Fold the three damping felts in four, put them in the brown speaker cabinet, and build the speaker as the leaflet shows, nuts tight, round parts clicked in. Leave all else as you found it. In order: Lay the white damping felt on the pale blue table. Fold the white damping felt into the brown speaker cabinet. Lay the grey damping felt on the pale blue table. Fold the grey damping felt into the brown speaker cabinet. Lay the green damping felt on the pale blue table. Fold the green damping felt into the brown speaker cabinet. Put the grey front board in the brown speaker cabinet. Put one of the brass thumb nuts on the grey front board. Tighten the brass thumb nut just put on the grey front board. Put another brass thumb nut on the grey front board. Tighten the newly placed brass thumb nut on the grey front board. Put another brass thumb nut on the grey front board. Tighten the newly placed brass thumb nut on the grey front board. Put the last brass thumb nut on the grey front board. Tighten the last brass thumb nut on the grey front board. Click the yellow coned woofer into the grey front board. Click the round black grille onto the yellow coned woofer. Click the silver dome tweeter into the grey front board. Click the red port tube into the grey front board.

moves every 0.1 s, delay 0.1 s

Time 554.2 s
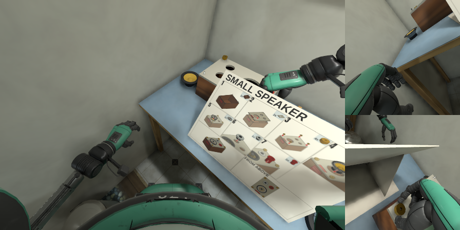C557 R585595329500600501404500529016t510524624i521566626m507545570r490542562l478541556e629535245 L460636312514591538467541415046t515483624i521423625m504423625r487423621l473421609e408587198 E500550

Rt497509500i504492499
Rt504511499i496489497
Rt510512498i493487496
Rt511508499i494490497
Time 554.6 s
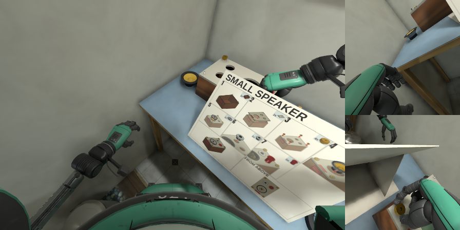C557 R585595329500600501404500529002t501533624i529556625m507545570r490542562l478541556e629535245 L460636312514591538467541415046t515483624i521423625m504423625r487423621l473421609e408587198 E500550

Ri494491497
Rt511508499
Rt511509498i494491496
Rt512510498i494491496
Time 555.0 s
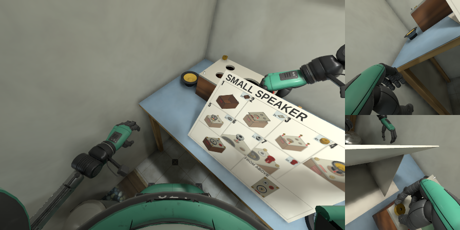C557 R585595329500600501404500529005t504531624i527558626m507545570r490542562l478541556e629535245 L460636312514591538467541415046t515483624i521423625m504423625r487423621l473421609e408587198 E500550

Rt512510497i494490496
Rt511512496i494489495
Rt510513496
Ri497488496
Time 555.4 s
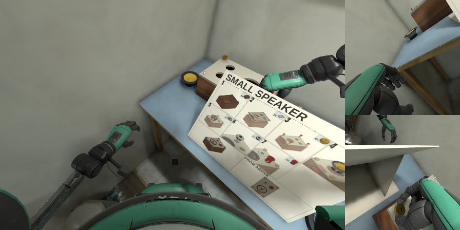C557 R585595329500600501404500529010t512528625i519562626m507545570r490542562l478541556e629535245 L460636312514591538467541415046t515483624i521423625m504423625r487423621l473421609e408587198 E500550

Rt502500499i497500499
Rt500497499i498503500
Rt500496499i499504499
Rt497497500i502502500
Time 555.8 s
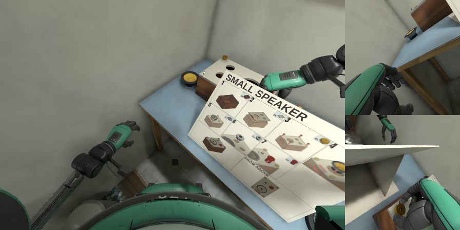C557 R585595329500600501404500529014t516526624i516565626m507545570r490542562l478541556e629535245 L460636312514591538467541415046t515483624i521423625m504423625r487423621l473421609e408587198 E500550

Rt491500500i508500500
Rt486504500i512496500
Rt487507500i513493500
Rt493508500i507493500
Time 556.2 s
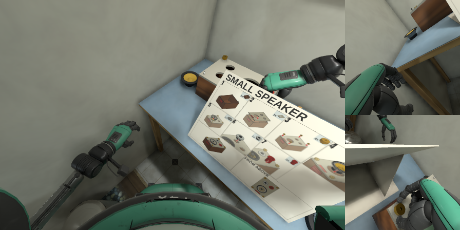C557 R585595329500600501404500529013t504526624i526564626m507545570r490542562l478541556e629535245 L460636312514591538467541415046t515483624i521423625m504423625r487423621l473421609e408587198 E500550

Rt501510500i499491499
Rt508512499i494488497
Rt510512498i493488496
Rt511508499i495491497
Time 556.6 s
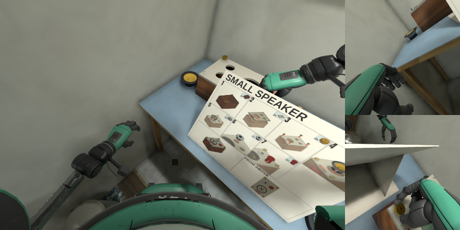C557 R585595329500600501404500529002t502533624i528556626m507545570r490542562l478541556e629535245 L460636312514591538467541415046t515483624i521423625m504423625r487423621l473421609e408587198 E500550

Rt511508499i495492497
Rt511508498i494492496
Rt512509498i494491496
Rt512510497i494491496
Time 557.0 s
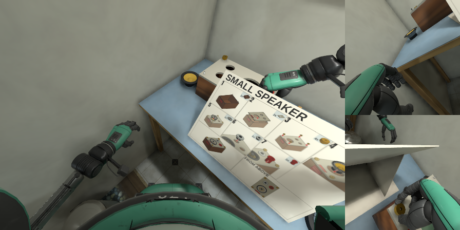C557 R585595329500600501404500529005t504531625i526558626m507545570r490542562l478541556e629535245 L460636312514591538467541415046t515483624i521423625m504423625r487423621l473421609e408587198 E500550

Rt511511497i494490496
Rt511513496
Rt509513496i496488496
Rt507514496
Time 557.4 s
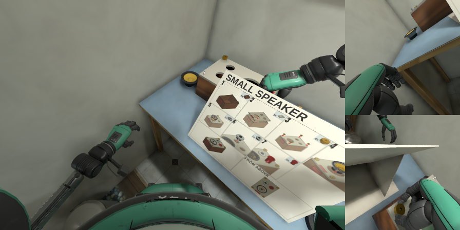C557 R585595329500600501404500529010t513528625i518562626m507545570r490542562l478541556e629535245 L460636312514591538467541415046t515483624i521423625m504423625r487423621l473421609e408587198 E500550

Rt502498499i498502499
Rt500495499i500504499
Rt498496500i501504500
Rt494498500i506502500
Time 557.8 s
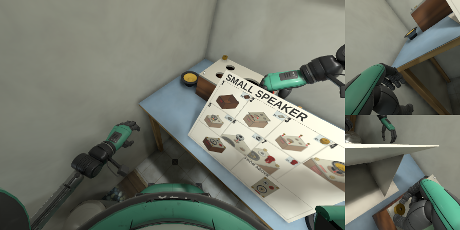C557 R585595329500600501404500529015t515525624i515565625m507545570r490542562l478541556e629535245 L460636312514591538467541415046t515483624i521423625m504423625r487423621l473421609e408587198 E500550

Rt488502500i511498500
Rt486506500i513494500
Rt490508500i509493500
Rt498509500i502492499
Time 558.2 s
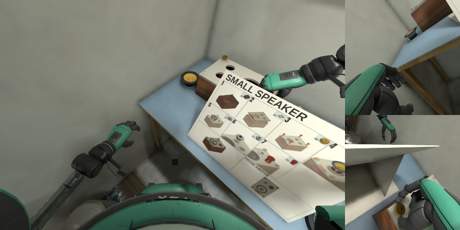C557 R585595329500600501404500529011t502527624i528562626m507545570r490542562l478541556e629535245 L460636312514591538467541415046t515483624i521423625m504423625r487423621l473421609e408587198 E500550

Rt506511499i496489498
Rt510512498i493487496
Rt511508499i495491497
Ri495492497
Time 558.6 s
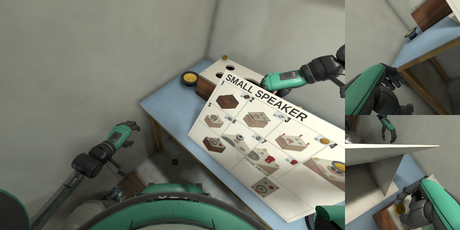C557 R585595329500600501404500529002t502534624i528556625m507545570r490542562l478541556e629535245 L460636312514591538467541415046t515483624i521423625m504423625r487423621l473421609e408587198 E500550

Rt511507499i495492497
Rt511508498i494492496
Rt512509497i494491496
Rt512510497i494491496
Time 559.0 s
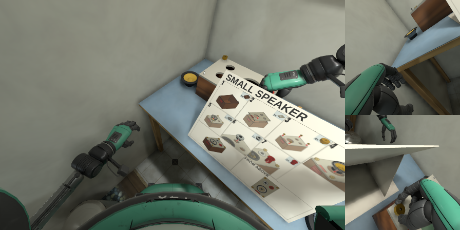C557 R585595329500600501404500529006t505531624i524559626m507545570r490542562l478541556e629535245 L460636312514591538467541415046t515483624i521423625m504423625r487423621l473421609e408587198 E500550

Rt512511497i495489496
Rt510512496i496488496
Rt509513496i498488496
Rt503499499i498501499
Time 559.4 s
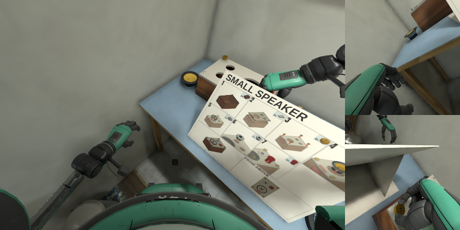C557 R585595329500600501404500529010t513528624i517562626m507545570r490542562l478541556e629535245 L460636312514591538467541415046t515483624i521423625m504423625r487423621l473421609e408587198 E500550

Rt502496500i499504500
Rt501496500i500504500
Rt496497500i503502500
Rt490500500i509499500
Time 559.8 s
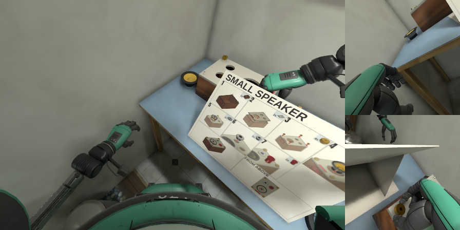C557 R585595329500600501404500529016t516525624i516566626m507545570r490542562l478541556e629535245 L460636312514591538467541415046t515483624i521423625m504423625r487423621l473421609e408587198 E500550

Rt486505500i513495500
Rt487507500i512493500
Rt494508500i505493499
Rt503510499i497490498
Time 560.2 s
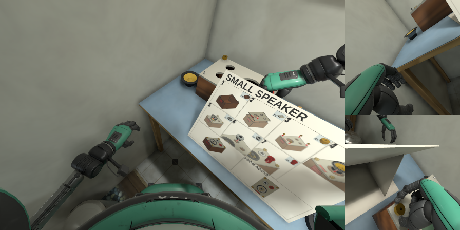C557 R585595329500600501404500529009t500529624i530561626m507545570r490542562l478541556e629535245 L460636312514591538467541415046t515483624i521423625m504423625r487423621l473421609e408587198 E500550

Rt509512499i493488497
Rt512508499
Ri495491497
hold
